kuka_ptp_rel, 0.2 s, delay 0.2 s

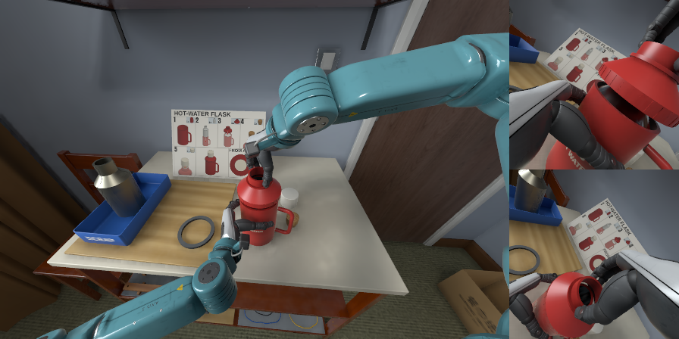R joints 140 45 -114 126 -101 68 -102, 479 -151 246, 0 0 -100, 99 11 0, 50, tips 16 14 125, 22 79 125, 4 78 126. L joints 53 12 -82 109 -26 -63 152, 483 -139 110, 37 -89 -27, -93 -38 -1, 96, tips 16 19 120, 22 -97 127, 5 -97 126. Torso joints 243. Base. Head -20 37. Camera 176 -29 511, 75 -27 -61, -34 -94 0

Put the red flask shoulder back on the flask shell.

R: PTP_REL {A1 -1.64, A2 2.28, A3 0.57, A4 -0.88, A5 2.31, A6 -3.90, A7 -10.81}
R: GRIP(34.8)
L: GRIP(85.7)
